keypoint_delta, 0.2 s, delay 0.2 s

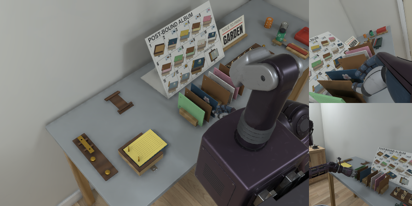R 249 978 785, -61 41 68, 74 0 67, 15, tips 12 26 104, 18 53 106, 3 53 105, -10 53 102, -24 55 92. Base. Camera 1895, 0 77 64, 100 0 0

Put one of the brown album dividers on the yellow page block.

R481509520496499497502499503t500500499m500500499 B500500500
